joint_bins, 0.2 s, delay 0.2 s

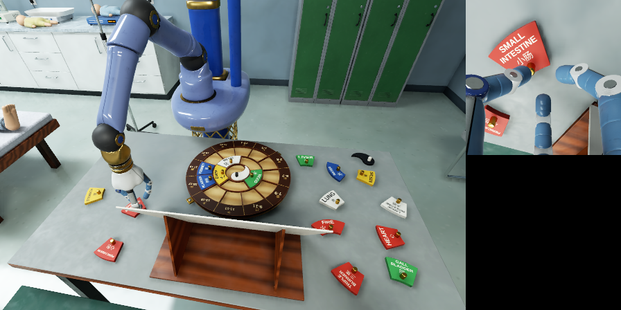R joints 7 50 -1 88 1 42 -96, 576 -64 56, -1 1 -100, 4 100 1, 30, tips 0 -23 147, 20 12 147, -20 11 147. Torso joints 577. Base. Camera 1004 338 659, -74 -15 -65, -17 98 -3

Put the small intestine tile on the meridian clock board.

129 129 128 126 129 130 128 53 128 128 128 128 128 128 128 128 128 128 128 128 128
